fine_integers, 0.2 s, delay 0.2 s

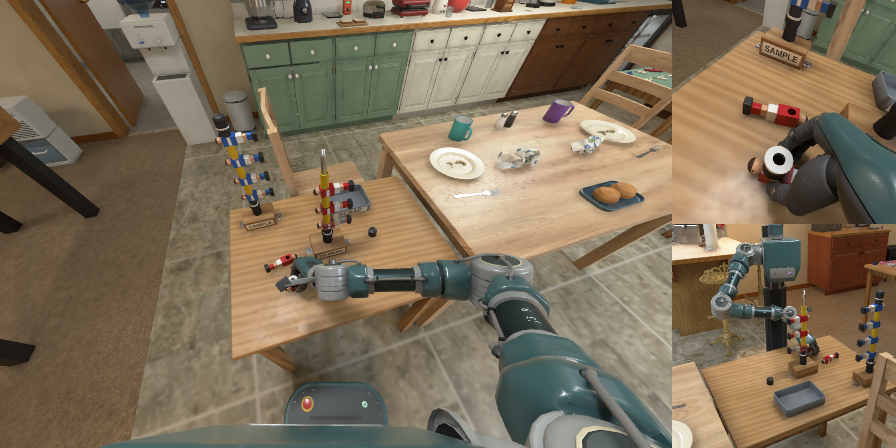R 409 117 20, -11 34 -93, 96 29 -1, 18, tips 15 28 125, 24 61 126, 6 62 125, -10 43 56, -22 42 51. Base. Head 0 51. Camera 129 -2 655, 62 1 -78, 1 -100 0
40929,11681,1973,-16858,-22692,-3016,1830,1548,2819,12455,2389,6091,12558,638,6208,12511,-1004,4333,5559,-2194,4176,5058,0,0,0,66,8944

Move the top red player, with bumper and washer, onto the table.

41086,11674,2047,-16719,-22842,-3062,404,1647,3169,12355,2339,5842,12458,638,6007,12461,-1016,4357,5544,-2118,4095,5127,2,-8,-2,56,8942
